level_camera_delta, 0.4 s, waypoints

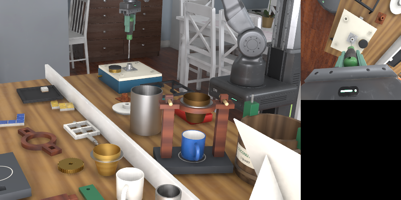R -79 364 1922, 0 100 0, -49 0 -87, 33. Base. Camera 1403, 1 34 94, 100 -4 0

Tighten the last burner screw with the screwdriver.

R503491489500394500468 B500500500
